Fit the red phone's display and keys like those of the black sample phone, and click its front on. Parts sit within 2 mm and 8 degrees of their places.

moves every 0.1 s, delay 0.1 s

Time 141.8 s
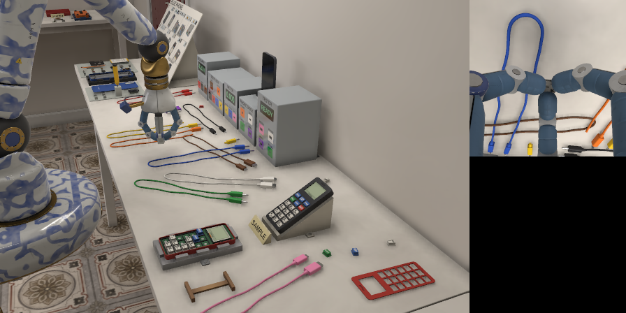C526 R453628528500600501489499599008t500489632i512506633m489506633e408514486

R509498439499505501500
R510499438499505501500
R509500438499505500500
R509500438499504500500
R510499438499504500500
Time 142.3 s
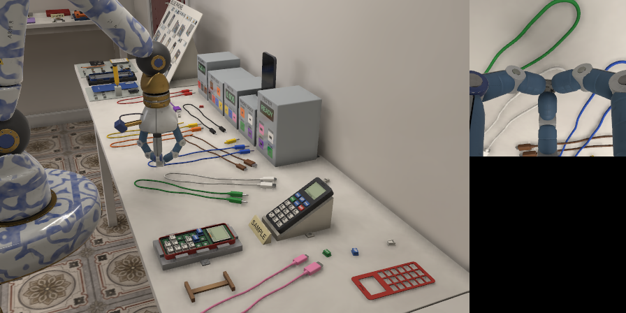C526 R457627496500600501498499600008t500489632i512506633m489506633e404510472

R510500438498505500500
R509500438498505500500
R510501438499505500500
R510501437499504500500
R510501437499504500500
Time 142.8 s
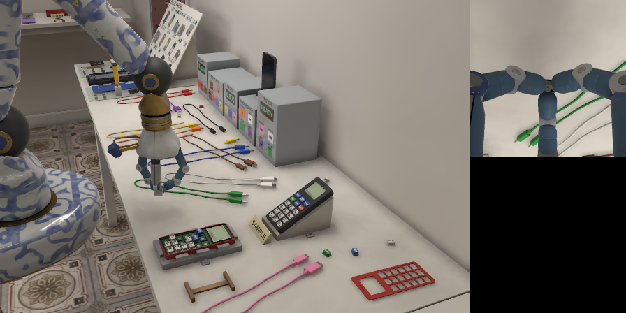C526 R462628464500600501506499600008t500489632i512506633m489506633e403509465

R509501440498504500500
R509502443498505500500e519505496
R508503454
R506504466499502500500
R503505478499502500500
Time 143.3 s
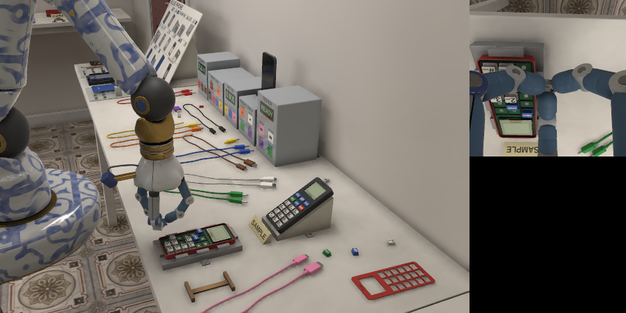C526 R466629437500600501512499599008t500489632i512506633m489506633e411511461

R502505487
R501504494
R501503498
R501503499
hold
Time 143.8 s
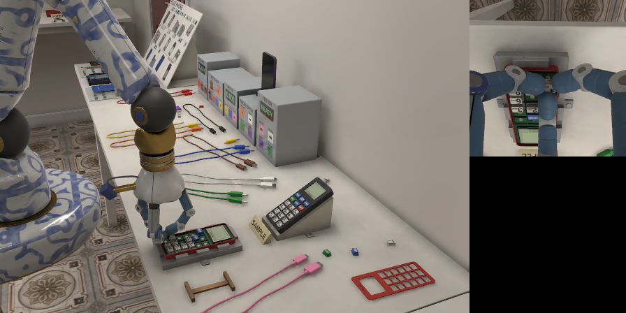C526 R467631432500600500514500599008t500489632i512506633m489506633e415512460

Rt500507495i486494490m512495491
hold
hold
R500502500
R500504500
R500504500
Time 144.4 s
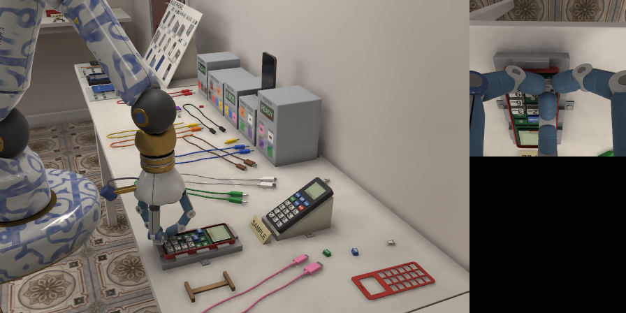C526 R467632432500600500514500599008t500489632i512506633m489506633e416513460

R500502500
R500501500
hold
hold
R500500500
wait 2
R501500500500501500500
hold
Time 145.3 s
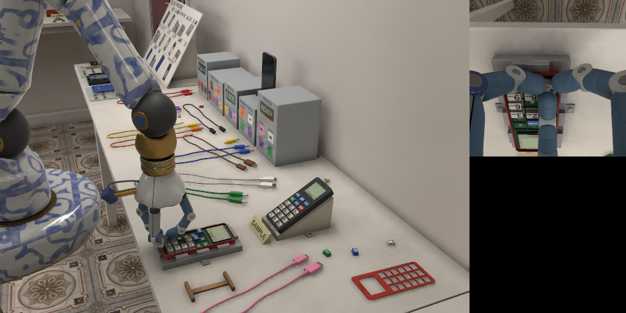C526 R467633432500600500514500599008t500489632i512506633m489506633e417513460

hold
hold
R499500500
R499500500500499500500
R499500500
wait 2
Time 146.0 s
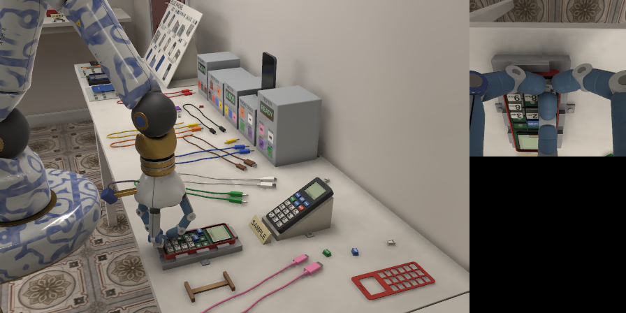C526 R467633432500600500514500599008t500489632i512506633m489506633e417513460

Rt500504498i492497495m506497496
Rt500499500i499500500m501500500
Ri501500500m499501500
Rt500498500i502501500m498501500
Rt500497500i503502500m497502500
Rt500495500i503502500m496502500
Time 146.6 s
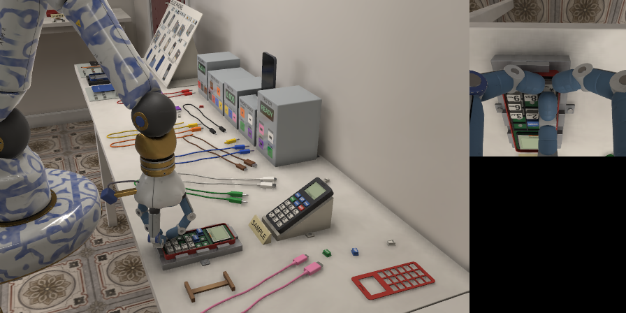C526 R467633432500600500514500599010t500488633i512506633m489506633e417513460

hold
hold
hold
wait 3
R499495504
R499490511
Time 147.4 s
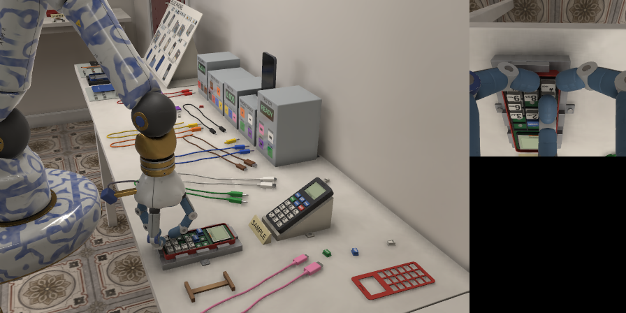C526 R467633432500600500514500599018t500483633i515508633m485508633e417513460

R498490526500502500500
R498493540500503500500
R497494553500504500500
R497495561501504500500
R496496564501504500500
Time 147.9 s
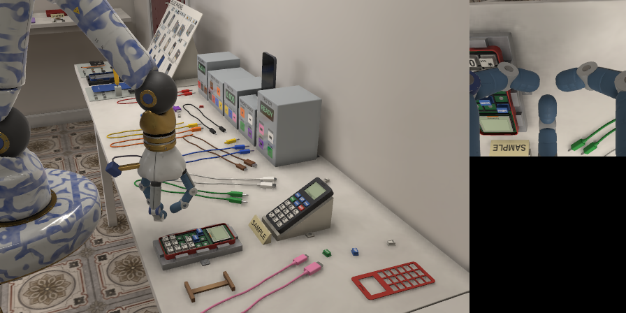C526 R466629451500600499518501598018t500483633i515508633m485508633e410510463

R496497564501505500500
R496498564501505500500
R496498565501504500500
R496499565501504500500
R496499564501505500500
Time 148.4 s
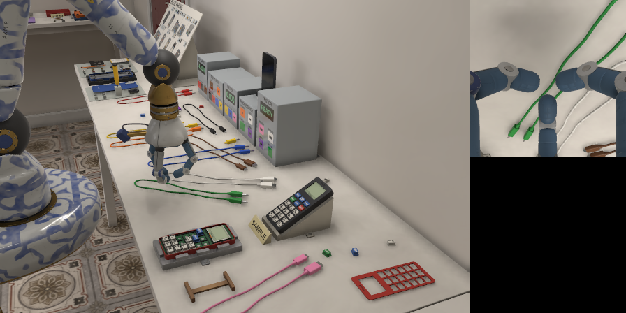C526 R463628484500600499526501597018t500483633i515508633m485508633e406510470

R497500564501505500500
R497500565501504500500
R496500565502504500500
R496500565502504500500e506510531
R497500564501505500500
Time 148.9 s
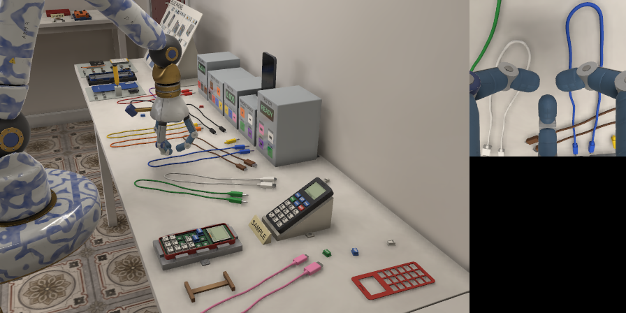C526 R461627517500600499534501594018t500483633i515508633m485508633e409513482

R496501565501505500500
R496502565501504500500
R497502564501504500500
R497502565501504500500
R496502565501505500500
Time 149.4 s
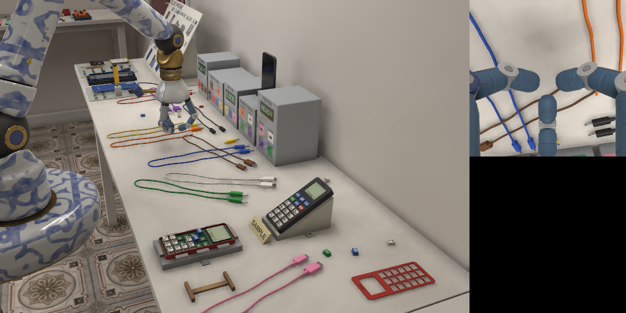C526 R459628551500600499541501591018t500483633i515508633m485508633e412521500

R496503565501505499500
R497503565501504499500
R497504564502504500500
R497505562502504500500
R498505554501504500500
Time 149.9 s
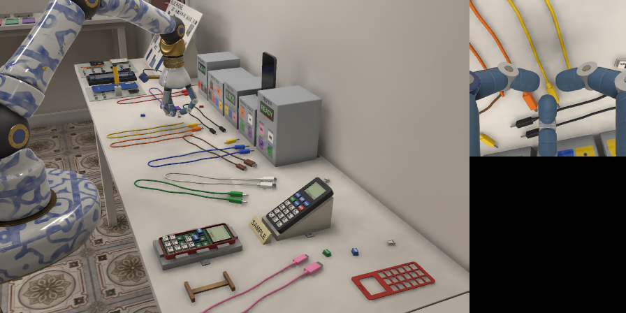C526 R457629584500600499549501587018t500483633i515508633m485508633e414537519

R498505545501503500500
R499505531
R500505519501501499500
R501504510501501499500
R501504506
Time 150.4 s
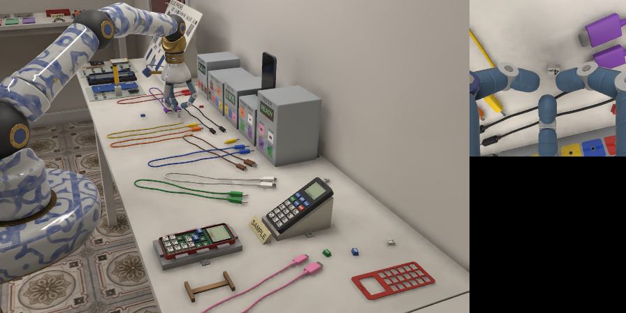C526 R456631601500600499552501585018t500483633i515508633m485508633e417557531

hold
R500502501
hold
hold
hold
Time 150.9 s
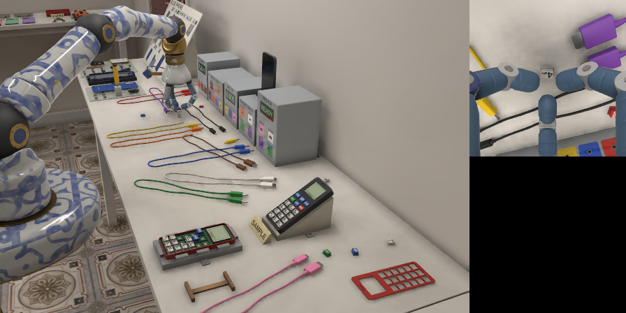C526 R456632603500600500552500585018t500483633i515508633m485508633e417560532

R500507499
R501515498
R501515499
R500510500
R500506500
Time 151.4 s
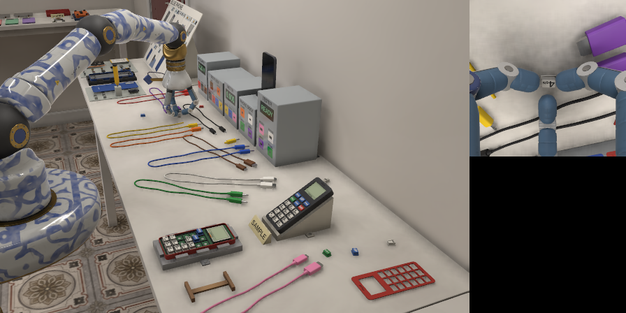C526 R456637603500600500552500585018t500483633i515508633m485508633e418561533

R500504500
hold
hold
Rt500503500i497499500m503499500
Rt500506500i495497500m505498500
hold
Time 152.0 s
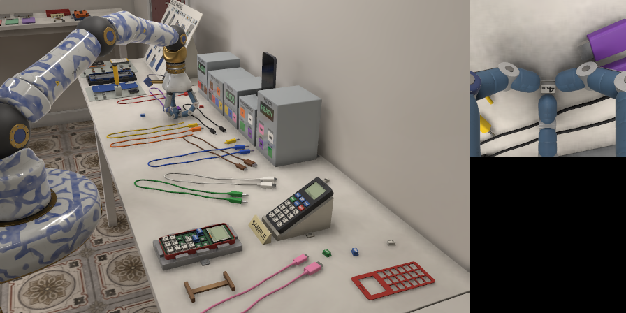C526 R456639603500600500552500585016t500484633i514508633m486508633e418561533

Rt500500499i499499499m501499499
Rt500503498i495497496m505497496
hold
hold
Ri495497497m505497497
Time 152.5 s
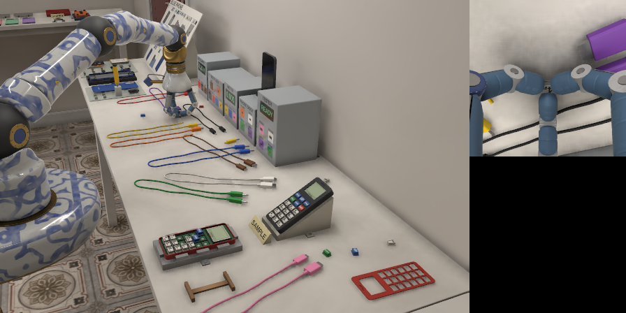C526 R456639603500600500552500585009t500488632i511506632m489507632e418561533

Rt500504498i494497497m506496497
Rt500505497i494497496m506496496
Ri493496495m507495495
R500500499t500506496m508495494
R500496497i492495494
R501492493t500507495i491495493m509494493
R502488483500499500500i490495493m510494493
R503488471500498500500t500508494m511494492
